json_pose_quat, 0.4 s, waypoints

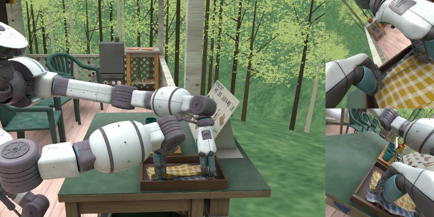R 834 -21 39, -2 1 -100, -32 95 2, 0, tips 21 48 152, 30 68 155, 6 69 153. L 999 38 44, 9 5 -100, -32 95 2, 0, tips 20 -50 152, 31 -69 155, 6 -71 154. Base. Camera 1104 -1004 633, -24 92 -31, 97 26 1
{"right": {"position": [0.834, -0.021, 0.039], "rotation": [0.007, 0.161, -0.987, -0.008], "gripper": 0.000, "thumb": [0.021, 0.048, 0.152], "index": [0.030, 0.068, 0.155], "middle": [0.006, 0.069, 0.153]}, "left": {"position": [0.999, 0.038, 0.044], "rotation": [0.046, -0.162, 0.986, 0.016], "gripper": 0.000, "thumb": [0.020, -0.050, 0.152], "index": [0.031, -0.069, 0.155], "middle": [0.006, -0.071, 0.154]}, "base": [0.000, 0.000, 0.000]}

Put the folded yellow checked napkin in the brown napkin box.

{"right": {"position": [0.835, -0.024, 0.039], "gripper": 0.021, "thumb": [0.021, 0.037, 0.153], "index": [0.029, 0.078, 0.155], "middle": [0.006, 0.079, 0.155]}, "left": {"position": [1.001, 0.034, 0.044], "gripper": 0.021, "thumb": [0.022, -0.037, 0.153], "index": [0.029, -0.078, 0.155], "middle": [0.006, -0.079, 0.155]}}
